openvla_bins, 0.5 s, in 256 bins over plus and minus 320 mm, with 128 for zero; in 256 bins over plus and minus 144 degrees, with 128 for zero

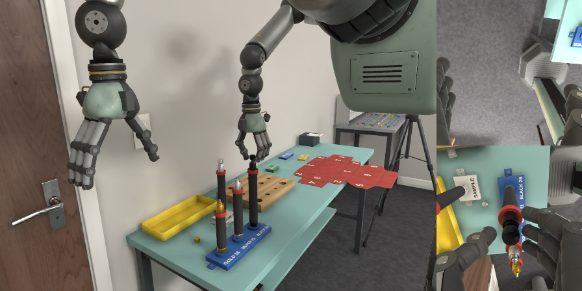R 112 36 939, 5 96 26, 77 13 -63, 29, tips 0 -24 145, 23 22 146, 0 23 147, -23 22 146. L -177 34 514, 4 97 26, 62 -23 75, 126, tips 0 76 145, 23 -74 147, 0 -74 147, -23 -74 147. Base. Camera 524, -4 -97 -26

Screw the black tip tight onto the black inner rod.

128 128 128 125 76 114 60 128 128 128 128 128 128 128 128 128 128 128 128 128 128 128 128 128 128 255 128 128 128 128 128 128 128 128 128 128 128 128 128 128 128
